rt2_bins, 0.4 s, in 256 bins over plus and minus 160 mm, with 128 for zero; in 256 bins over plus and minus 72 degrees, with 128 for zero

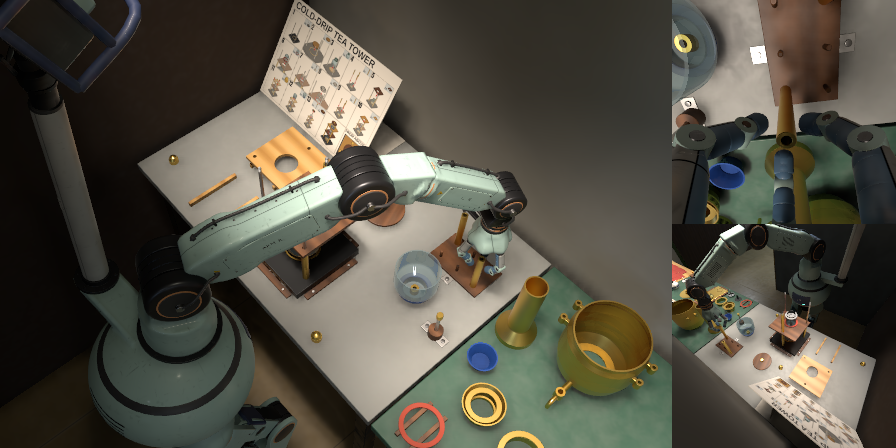R 572 -297 851, 0 0 -100, 75 -67 0, 31, tips 0 -24 147, 20 11 147, -21 12 147. Base. Camera -271 -651 2256, 40 39 -83, 70 -71 1

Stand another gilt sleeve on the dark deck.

0 128 128 92 128 128 128 255 128 133 128 125 127 128 133 126 128 128 128 128
